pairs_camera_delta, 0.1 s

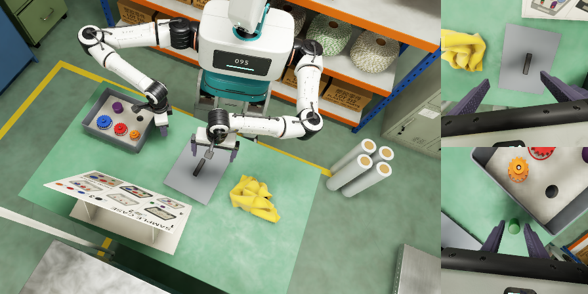R -241 -81 1264, -8 41 91, -20 -90 39, 48. L -27 31 1113, -8 41 91, -99 -16 -1, 128. Base. Camera 1171, 8 -41 -91

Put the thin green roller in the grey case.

R: position x=+0 y=+0 z=+0 rotation rx=-0.1 ry=+0.0 rz=+0.0 grip=-40 | L: position x=+0 y=+0 z=+0 | base forward=+0 left=+0 turn_left=+0.0
